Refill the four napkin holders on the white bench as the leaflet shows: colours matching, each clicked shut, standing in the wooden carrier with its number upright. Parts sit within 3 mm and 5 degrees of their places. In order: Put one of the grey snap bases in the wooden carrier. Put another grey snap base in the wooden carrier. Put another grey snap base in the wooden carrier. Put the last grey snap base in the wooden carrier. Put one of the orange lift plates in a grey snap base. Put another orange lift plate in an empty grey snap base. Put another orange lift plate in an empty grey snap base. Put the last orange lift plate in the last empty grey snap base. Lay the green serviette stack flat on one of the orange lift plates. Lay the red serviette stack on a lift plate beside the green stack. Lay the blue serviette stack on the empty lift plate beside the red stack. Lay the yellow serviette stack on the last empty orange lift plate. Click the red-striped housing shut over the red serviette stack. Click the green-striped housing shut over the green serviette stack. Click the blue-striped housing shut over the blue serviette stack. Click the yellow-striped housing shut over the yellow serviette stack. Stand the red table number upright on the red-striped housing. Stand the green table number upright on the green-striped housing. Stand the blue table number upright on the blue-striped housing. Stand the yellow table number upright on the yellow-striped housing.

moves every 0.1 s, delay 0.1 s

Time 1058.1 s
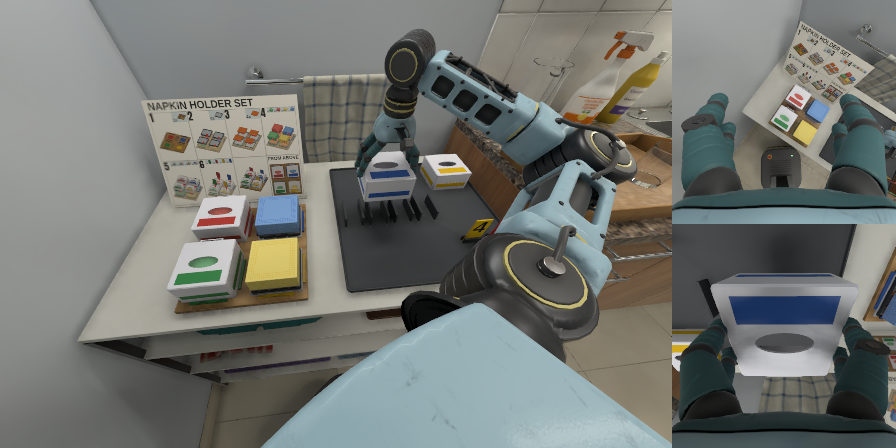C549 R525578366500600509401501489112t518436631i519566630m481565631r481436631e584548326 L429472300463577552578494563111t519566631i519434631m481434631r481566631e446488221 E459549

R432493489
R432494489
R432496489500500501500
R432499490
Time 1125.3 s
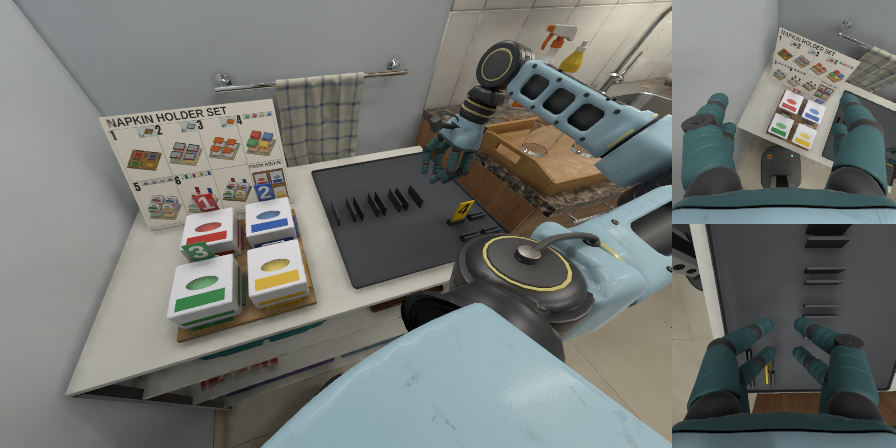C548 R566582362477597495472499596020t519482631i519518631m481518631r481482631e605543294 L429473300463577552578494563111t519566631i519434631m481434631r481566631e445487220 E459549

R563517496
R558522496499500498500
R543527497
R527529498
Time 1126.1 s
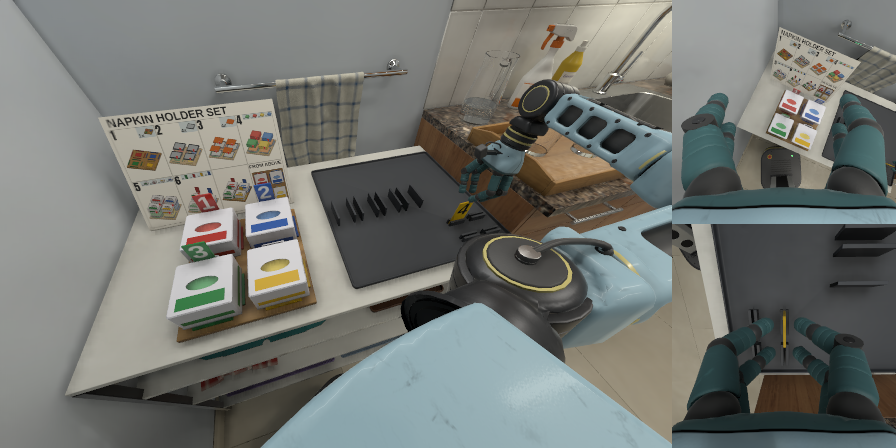C548 R589595361478597494472500596020t519482631i519518631m481518631r481482631e607543288 L429473300463577552578494563111t519566631i519434631m481434631r481566631e445487220 E459549

hold
R499509498
R499518498
R499523498
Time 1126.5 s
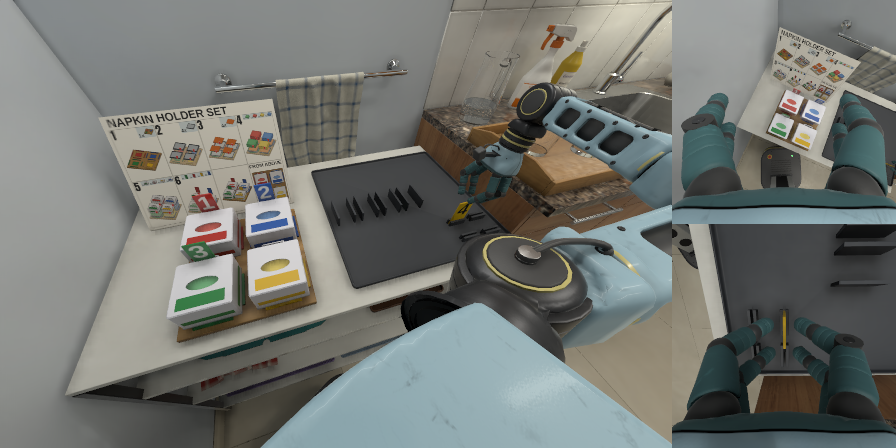C548 R589598361479597494472500596020t519482631i519518631m481518631r481482631e607543288 L429473300463577552578494563111t519566631i519434631m481434631r481566631e445487220 E459549

R499522499
R499516499
R500509499
hold
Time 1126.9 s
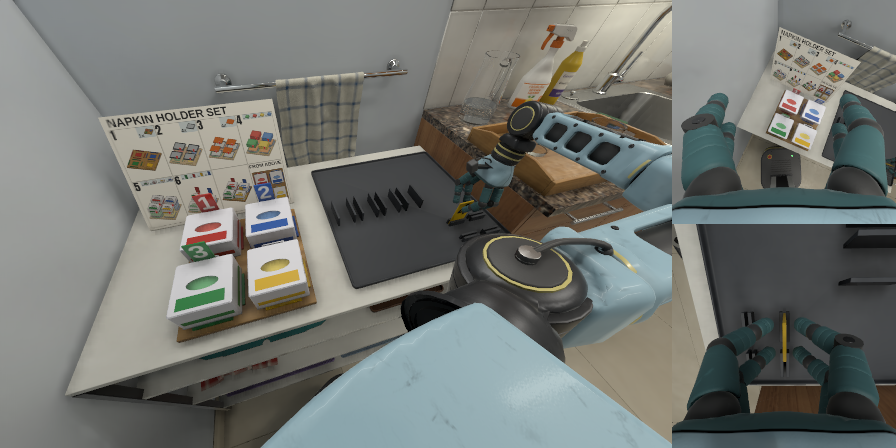C548 R589605361479597494472500596020t519482631i519518631m481518631r481482631e607544288 L429473300463577552578494563111t519566631i519434631m481434631r481566631e445487220 E459549

hold
hold
Rt500505500i500495500m500495500r500505500
hold
Rt500505500i500495500m500495500
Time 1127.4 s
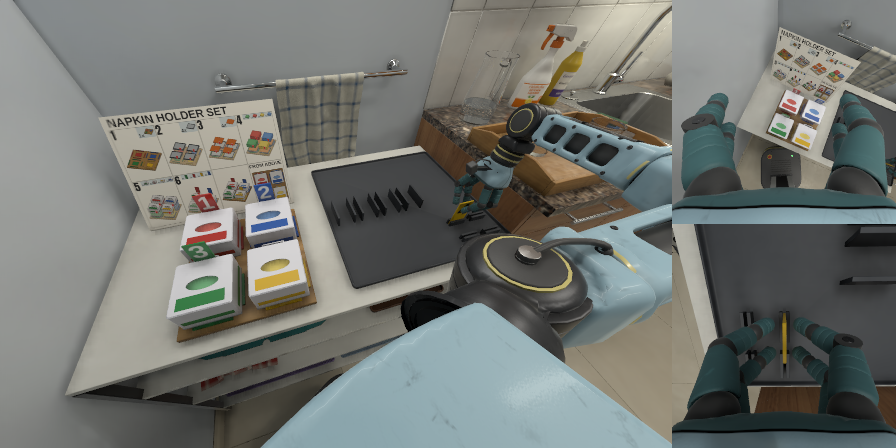C548 R589605361479597494472500596014t519485631i519515631m481515631r481485631e607544288 L429473300463577552578494563111t519566631i519434631m481434631r481566631e445487220 E459549

Rt500505500i500494500m500495500r500505500
Rt500505500i500495500m500495500r500505500
Rt500505500i500495500m500495500
Rt500505500i500494500m500495500r500505500
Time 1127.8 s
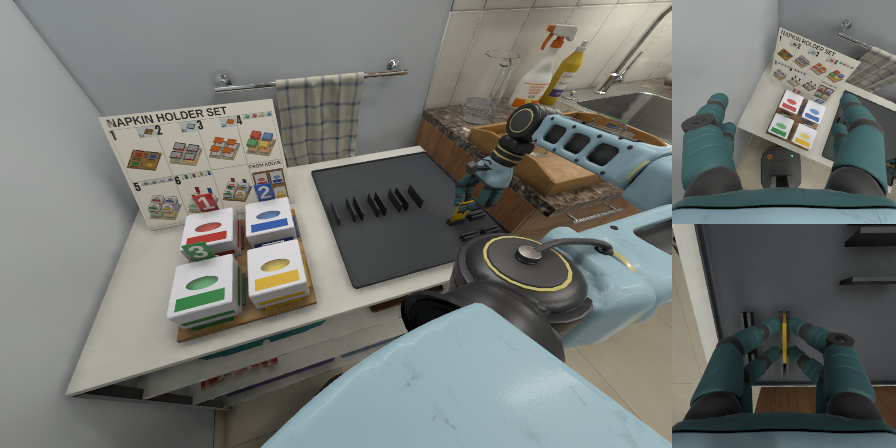C548 R589605361479597494472500596003t519491631i519510631m481510631r481490631e607544288 L429473300463577552578494563111t519566631i519434631m481434631r481566631e445487220 E459549

Rt500503500i500497500m500495500r500505500
Rt500502499i500497499m500498499r500501499
R499500498t500505497i500492496m500493496r500506497
Rt500509495i500486493m500487493r500512494
Rt500510495i500484492m500485493r500514493
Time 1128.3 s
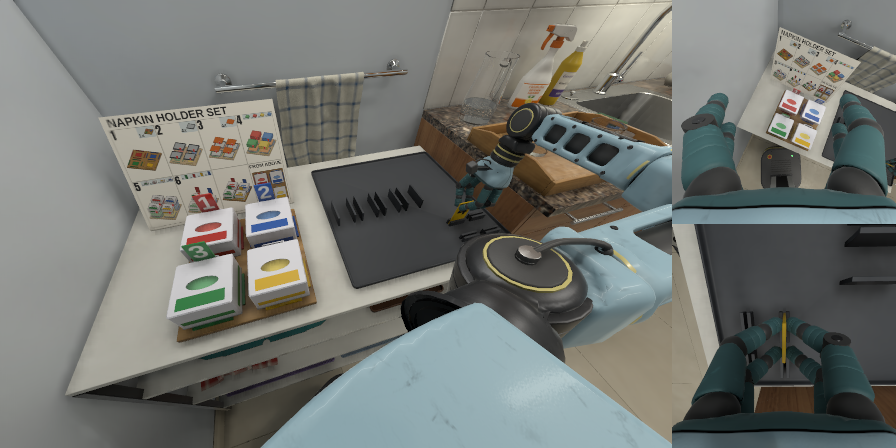C548 R589605361479597494472500596000t519492631i519508631m481508631r481492631e607544288 L429473300463577552578494563111t519566631i519434631m481434631r481566631e445487220 E459549

R500497499
R500489499
R498479498
R489466496500500501500e500499499
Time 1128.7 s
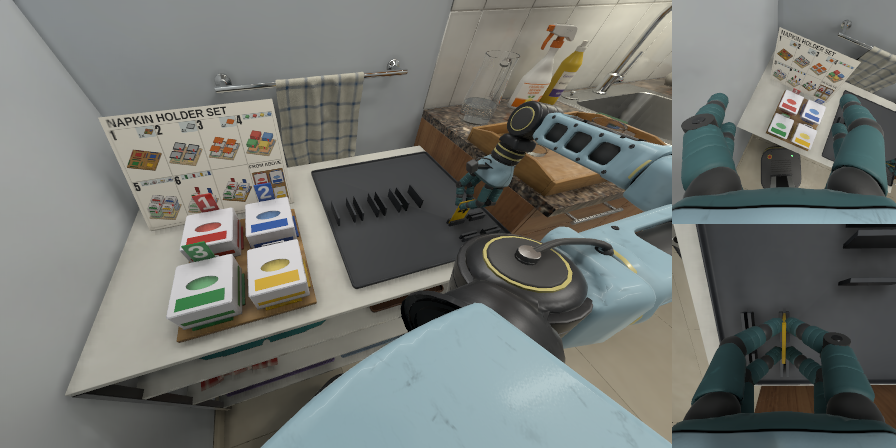C548 R589602360479597494472500596000t519493631i519508631m481507631r481492631e607543287 L429473300463577552578494563111t519566631i519434631m481434631r481566631e445487220 E459549

R476458493e500498499
R460459489500500502500e500499499
R448466486499500503500e500500501
R440473484
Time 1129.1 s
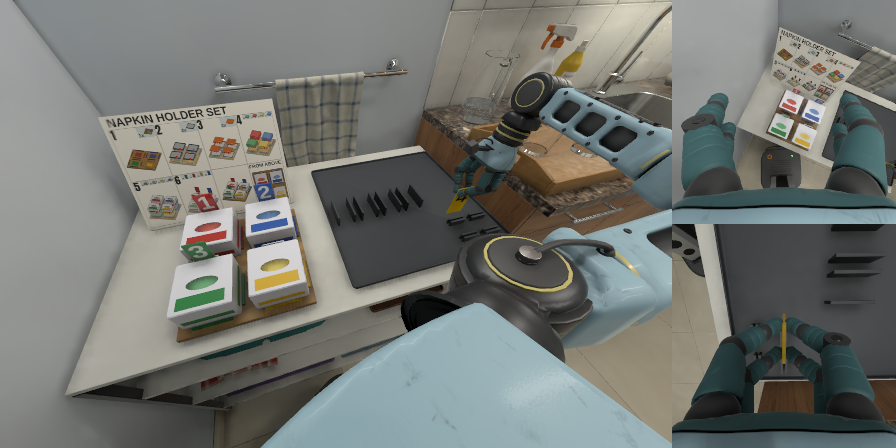C548 R577589358477597494472499596000t519493631i519508631m481507631r481492631e607543287 L429473300463577552578494563111t519566631i519434631m481434631r481566631e445487220 E459549

R437477483499500503500
R435481482499500503500
R435483482499500503500
R434485482499500503500
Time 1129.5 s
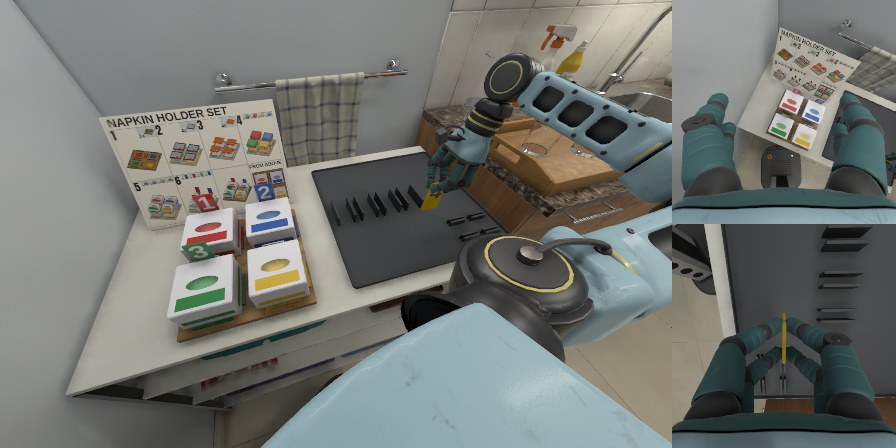C548 R555582352475597494473499596000t519493631i519508631m481507631r481492631e606542291 L429473300463577552578494563111t519566631i519434631m481434631r481566631e445487220 E459549

R433486482499500503500
R433488482499500504500
R433489482
R433490481499500503500
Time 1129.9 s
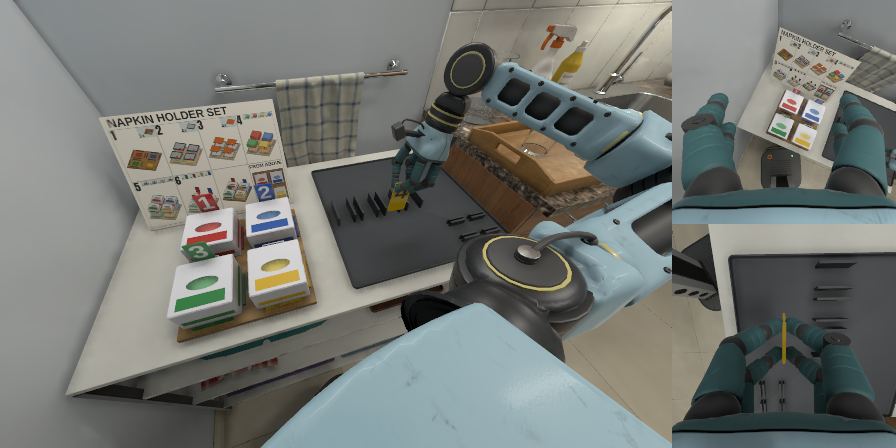C548 R535578348473596493473499596000t519493631i519508631m481507631r481492631e604543298 L429473300463577552578494563111t519566631i519434631m481434631r481566631e445487220 E459549

R433491481499500503500
R432492481499500504500
R432494482499499504500
R432495481499500504500
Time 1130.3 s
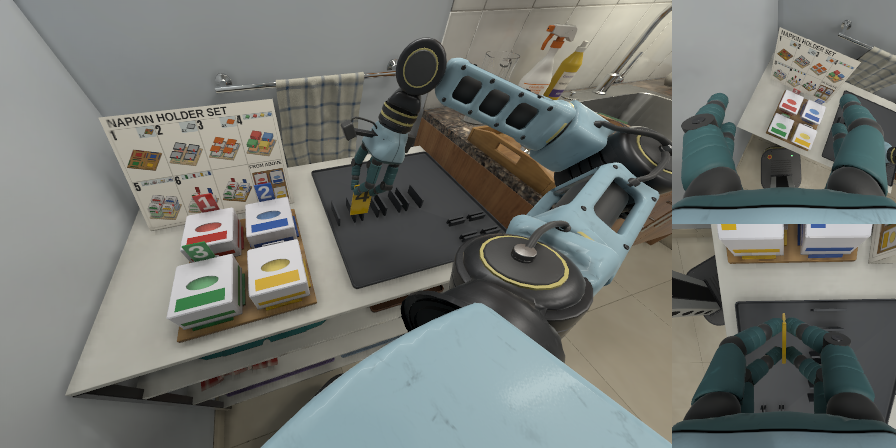C548 R509575341470595492473500596000t519493631i519508631m481507631r481492631e592547318 L429473300463577552578494563111t519566631i519434631m481434631r481566631e445487220 E459549

R432496481499500504500
R432498481e445514542
R432501481499500503500e442511535 Le501501502
R433505481499500503500
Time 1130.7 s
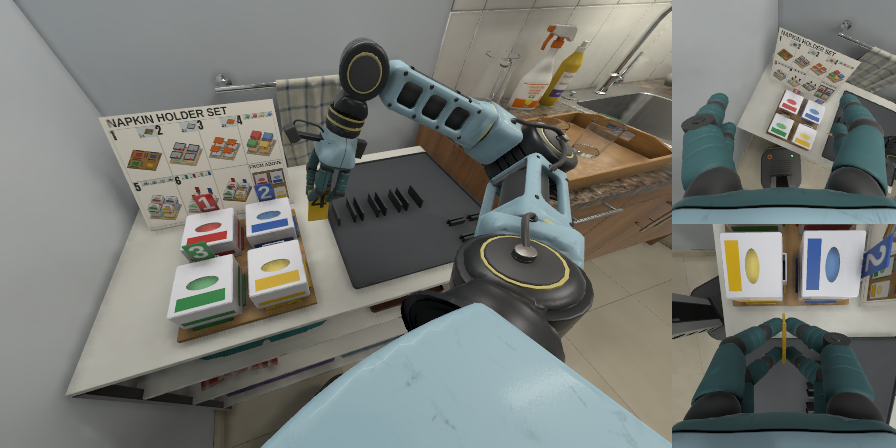C548 R486574336468594491473500596000t519493631i519508631m481507631r481492631e573552333 L429473300463577552578494563111t519566631i519434631m481434631r481566631e445487219 E459549

R436510482500500504500
R448517485
R463522489500500503500
R480520492
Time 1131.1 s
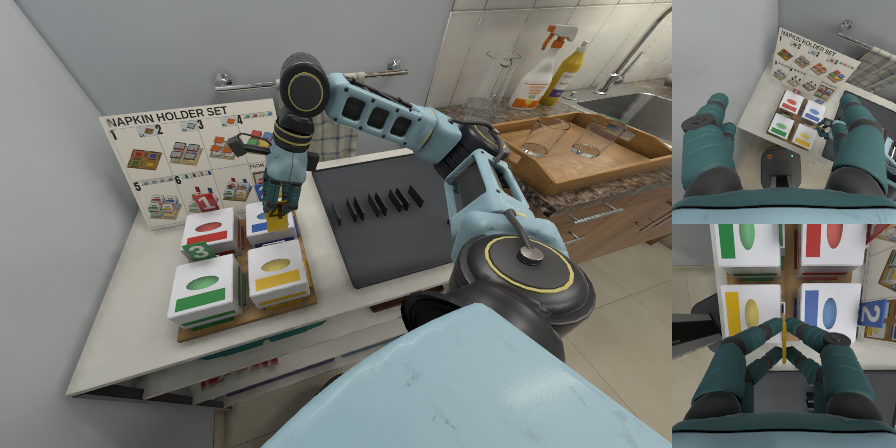C548 R467579331466593490473500596000t519493631i519508631m481507631r481492631e558555339 L429473300463577552578494563111t519566631i519434631m481434631r481566631e446487220 E459549

R491514496
R497509497
R499505498
hold
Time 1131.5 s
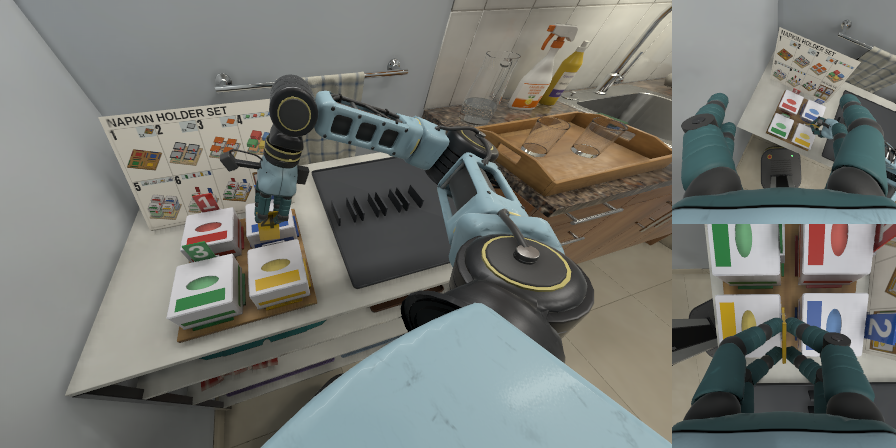C548 R465584330464593490473500596000t519493631i519508631m481507631r481492631e557557339 L429473300463577552578494563111t519566631i519434631m481434631r481566631e446487220 E459549

R500500499
hold
hold
R500500499501500501500
R500502498502500501500
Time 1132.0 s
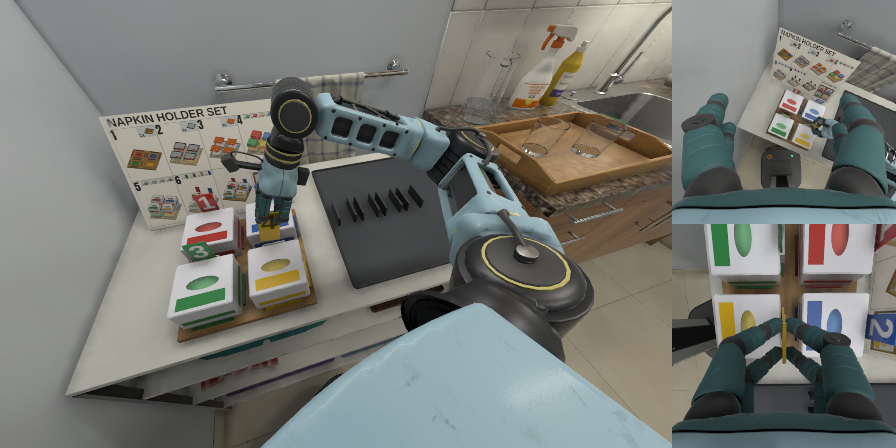C548 R465584330464593490473500596000t519493631i519508631m481507631r481492631e557557339 L429473300463577552578494563111t519566631i519434631m481434631r481566631e446487220 E459549

R500504498503499501500
R500505498
R500505498
R501504496
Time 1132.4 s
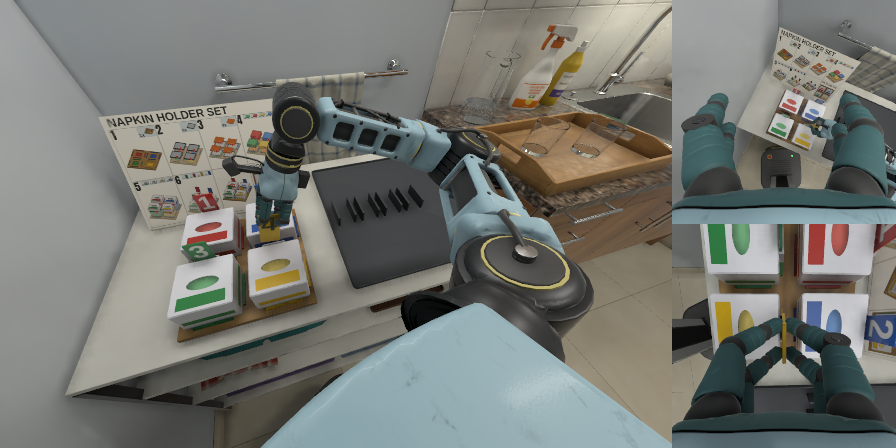C548 R465585330463593492472497596000t519493631i519508631m481507631r481492631e558557339 L429473300463577552578494563111t519566631i519434631m481434631r481566631e446487220 E459549

R501502494
R502501493
R501503495
R502504498
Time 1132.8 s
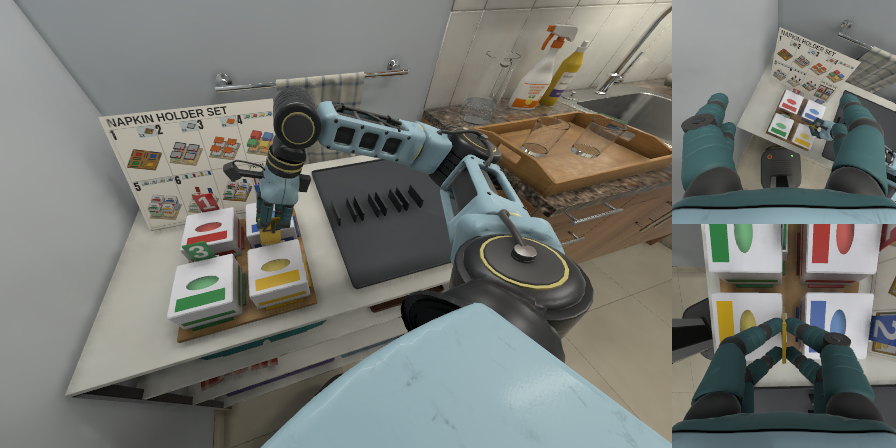C548 R466587329463593492472497596000t519493631i519508631m481507631r481492631e558558339 L429473300463577552578494563111t519566631i519434631m481434631r481566631e446487220 E459549

R503503500
R505502500
R503502500500500498500
R500503499501500497500
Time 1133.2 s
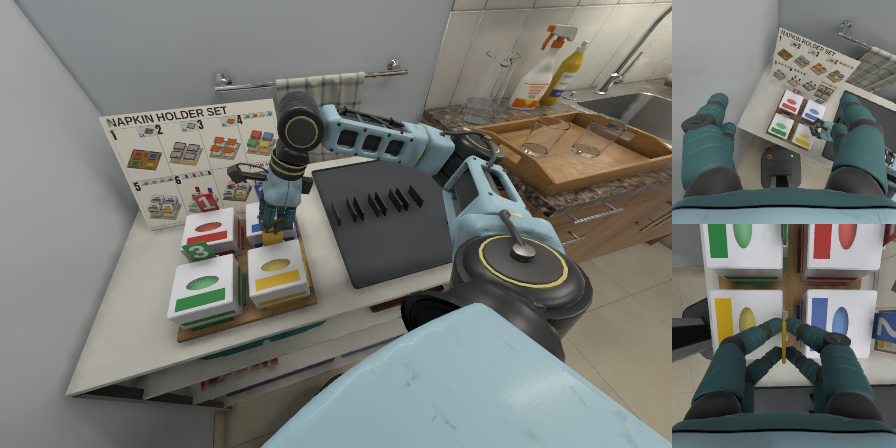C548 R467588329464593492472497596000t519493631i519508631m481507631r481492631e560558338 L429473300463577552578494563111t519566631i519434631m481434631r481566631e446487220 E459549

R496504499501500495500
R494504498502500494500
R494503498502500493500
R494502497503500493500
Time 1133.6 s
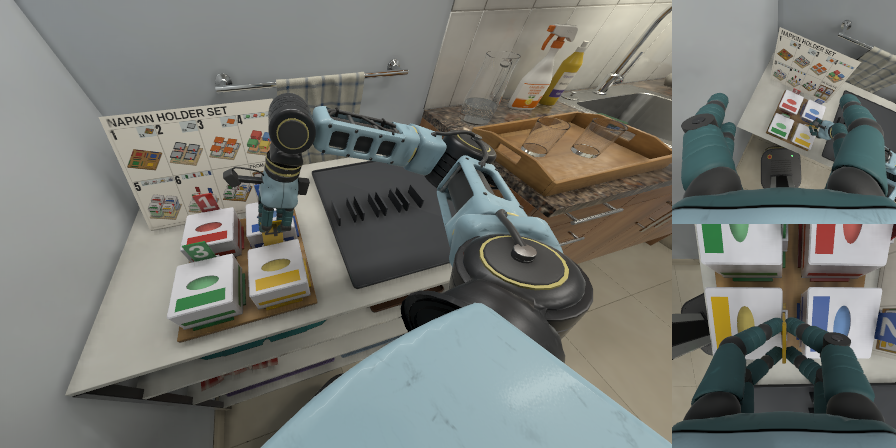C548 R465589329470595493471498596000t519493631i519508631m481507631r481492631e555558340 L429473300463577552578494563111t519566631i519434631m481434631r481566631e446487220 E459549

R494503498503500493500
R495504498502501495500
R497505498501501497500
R498506498
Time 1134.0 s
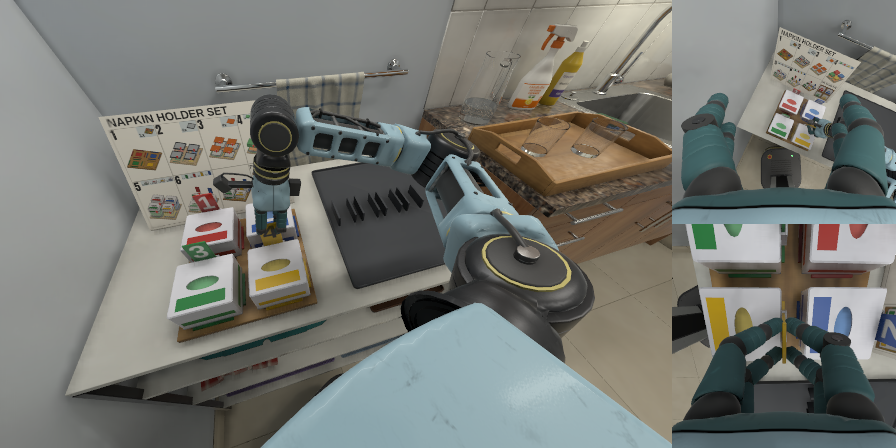C548 R464591329476597496472497596000t519493631i519508631m481507631r481492631e550558341 L429473300463577552578494563111t519566631i519434631m481434631r481566631e446487220 E459549

R499506499501500499500
R498506499
R498506499t500508497
R499504498500500499500
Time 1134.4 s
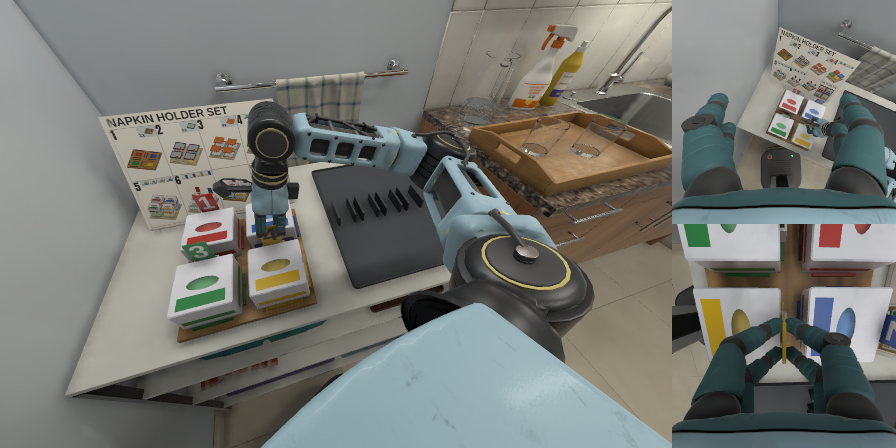C548 R463593329477597496472497596000t519493631i519508631m481507631r481492630e549559341 L429473300463577552578494563111t519566631i519434631m481434631r481566631e446487220 E459549

hold
hold
hold
R499499499t500506498i500489495m500490496r500510496
R499498499t500502500i500497499m500497499r500503499
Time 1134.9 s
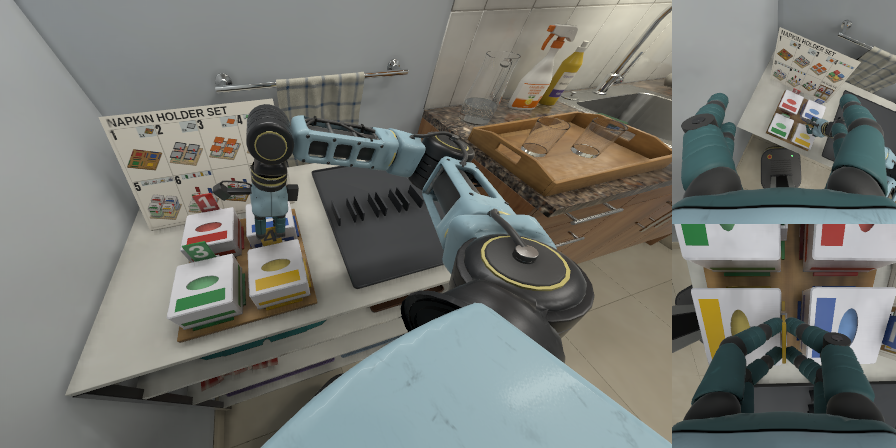C548 R463594329478597496472498596000t519493631i519508631m481507631r481492630e548559341 L429473300463577552578494563111t519566631i519434631m481434631r481566631e446487220 E459549

Rt500499500i500501500m500501500r500499500
R500496499t500497500i500503500m500503500r500497500
R500485499t500494499i500505499m500505499r500495499
R501472499t500489499i500510499m500510499r500489499
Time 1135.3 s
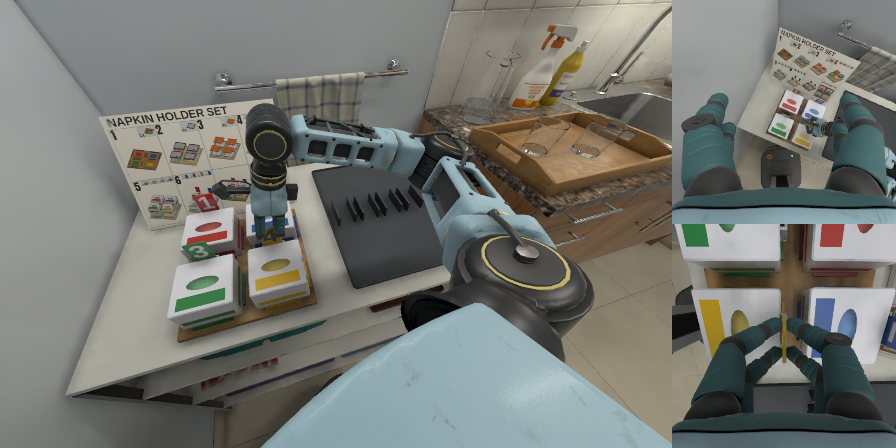C548 R463593329478597496472498596003t519491632i519510632m481509631r481490631e548559341 L429473300463577552578494563111t519566631i519434631m481434631r481566631e446487220 E459549

R506458500t500492500i500508500m500508500r500492500e499482502
R514450501
R528450504t500487500i500514500m500514500r500487501
R541456506t500476500i500525500m500525500r500476501
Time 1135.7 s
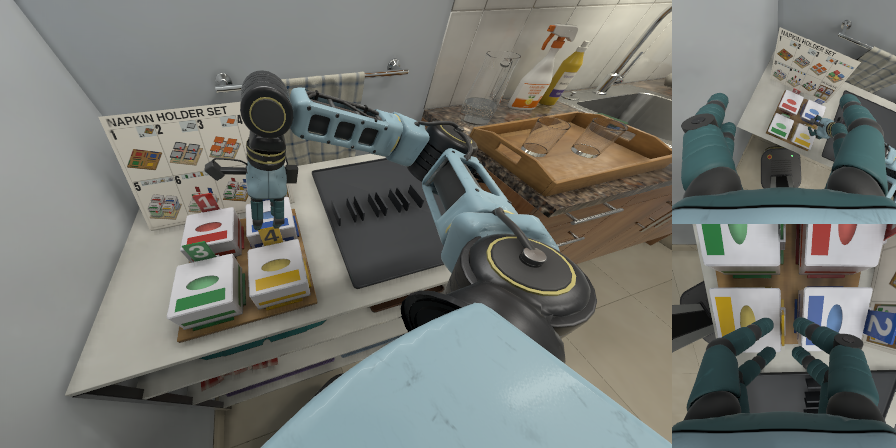C548 R465581329478597496472497596021t519482631i519518631m481517631r481482630e548554341 L429473300463577552578494563111t519566631i519434631m481434631r481566631e446487220 E459549

R551464508t500467500i500534500m500535500r500466500
R553470509t500471500i500530500m500531500r500469500
R547476508i500520499
R536481506r500490499
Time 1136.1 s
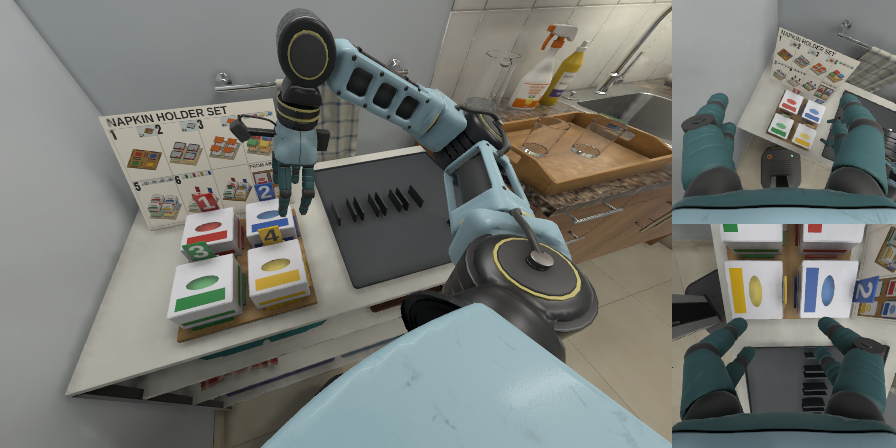C548 R482566333477597497472497596090t519446632i519552632m481552632r481448632e563549338 L429472300463577552578494563111t519566631i519434631m481434631r481566631e446487220 E459549

R521489503
R510495501
hold
hold
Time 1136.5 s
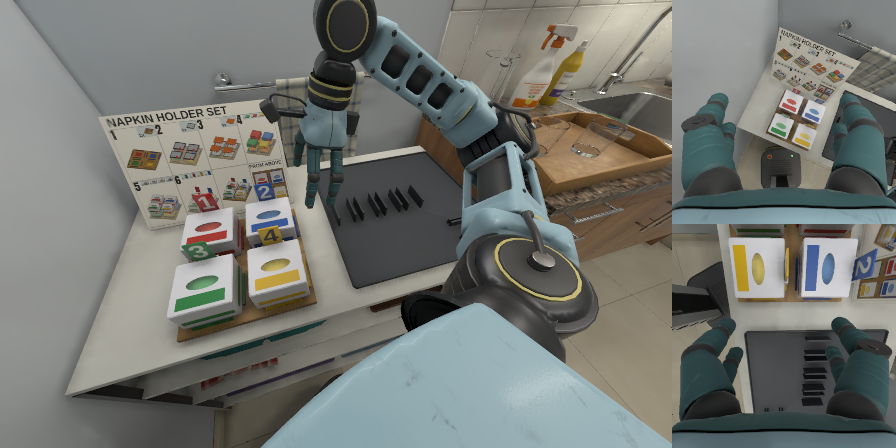C548 R490563334478597496472497596100t519442631i519558631m481558631r481442631e567548336 L429473300463577552578494563111t519566631i519434631m481434631r481566631e446487220 E459549

hold
R500499498
hold
hold
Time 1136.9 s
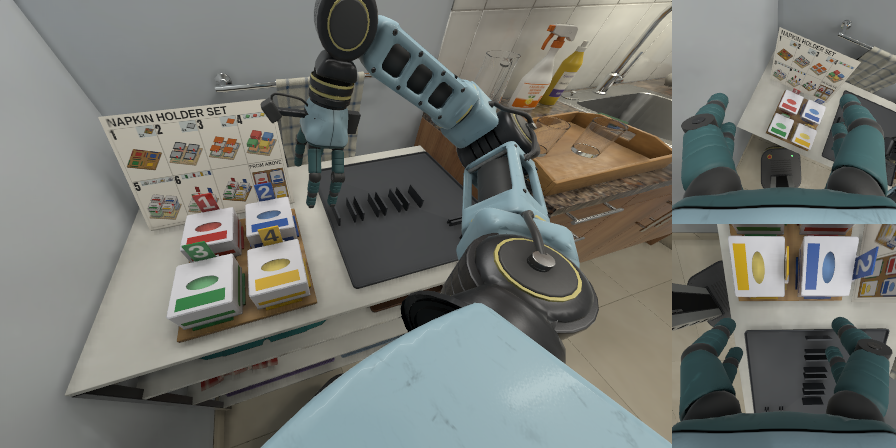C548 R490563334478597496472497596100t519442631i519558631m481558631r481442631e567548336 L429472300463577552578494563111t519566631i519434631m481434631r481566631e446487220 E459549

hold
hold
hold
hold
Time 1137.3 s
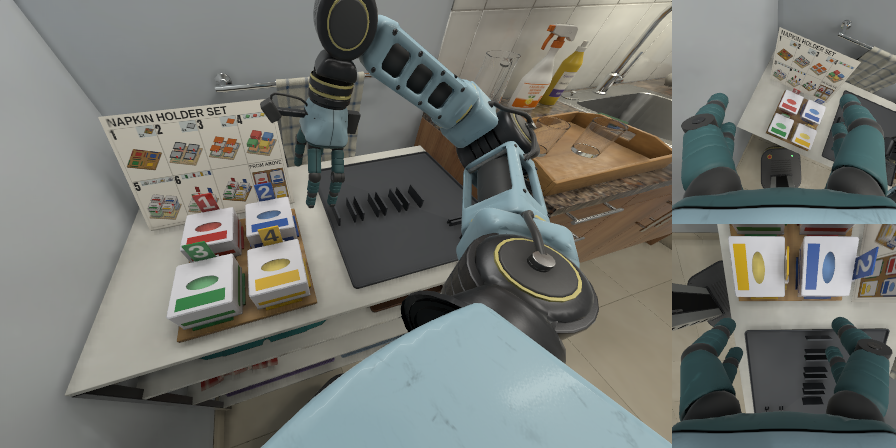C548 R490562334478597496472497596100t519442631i519558631m481558631r481442631e567548336 L429473300463577552578494563111t519566631i519434631m481434631r481566631e446487220 E459549

done
